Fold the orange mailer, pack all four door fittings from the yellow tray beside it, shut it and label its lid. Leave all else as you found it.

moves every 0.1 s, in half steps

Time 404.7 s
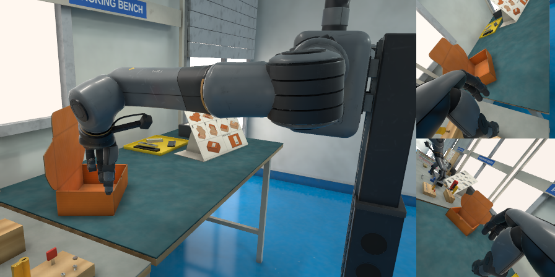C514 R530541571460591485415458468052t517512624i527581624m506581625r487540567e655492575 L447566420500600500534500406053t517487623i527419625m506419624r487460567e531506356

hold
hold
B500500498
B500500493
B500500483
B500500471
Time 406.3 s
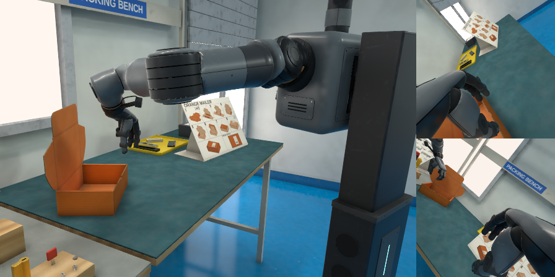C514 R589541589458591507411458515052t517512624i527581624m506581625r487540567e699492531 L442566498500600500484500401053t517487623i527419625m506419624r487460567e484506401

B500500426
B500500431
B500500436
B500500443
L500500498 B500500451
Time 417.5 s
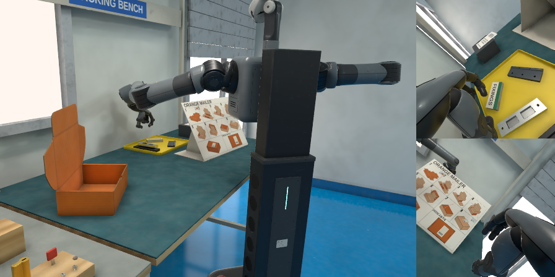C514 R602557681463591520421458544052t517512624i527581624m506581625r487540567e686506589 L417593680500600499450500413025t517482608i526425610m506456574r487460567e438538580

Lt500500499
hold
hold
L498502502
L498500502
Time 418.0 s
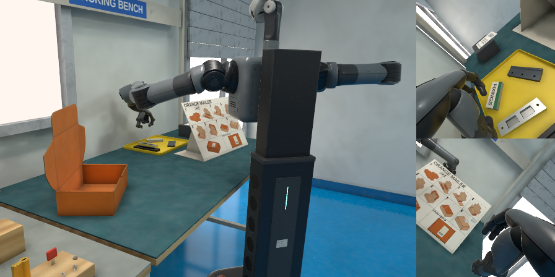C514 R602556681463591520421458544052t517512624i527581624m506581625r487540567e686507589 L417593680500600500450500413025t517482607i527425609m506456575r487460567e438538580

hold
hold
hold
L509528489t500501500
L516556477
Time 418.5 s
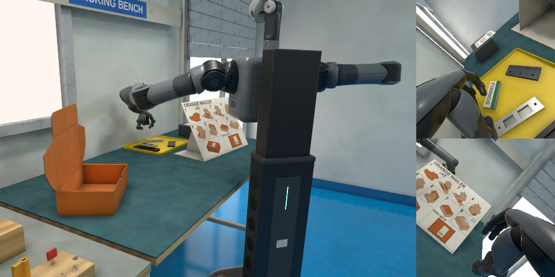C514 R602556681463591520421458544052t517512624i527581624m506581625r487540567e686506589 L418597678500600499450500413025t517482607i527425609m506456575r487460567e438539579

L518566471
L516564473
L514558477
L513550485
L508538493
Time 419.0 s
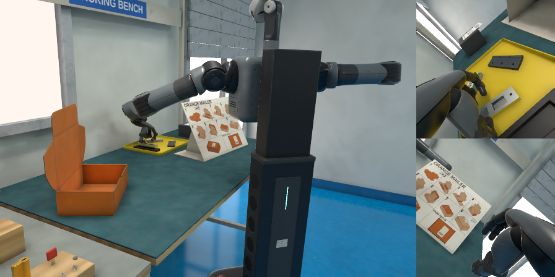C514 R602556681463591520421458544052t517512624i527581624m506581625r487540567e686507589 L422613673500600500450500413026t517483607i527425609m506456575r487460567e440545574

L504530500
L504522506
L505516510
L504516506
Lt500499500
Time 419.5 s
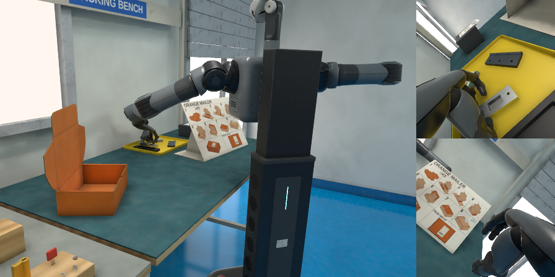C514 R602556681463591521421458544052t517512624i527581624m506581625r487540567e686506589 L423617674499600499450499414026t517483607i527425609m506456575r487460567e442547576

hold
hold
L500506498
L500510500
Li500499501
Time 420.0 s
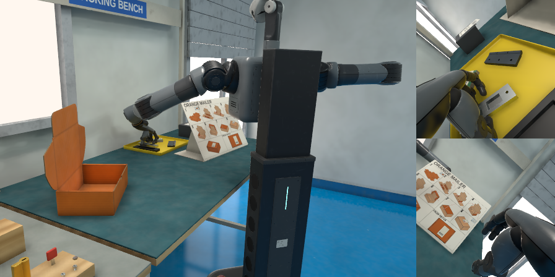C514 R602556681463591521421458544052t517512624i527581624m506581625r487540567e686506589 L423617674500600500450500413025t517482607i527426608m506456575r487460567e442548576

Li500499501
L498510498
hold
Lt500498501i500502501
Lt500495501i499504501
hold
Li500505500
Li500505500
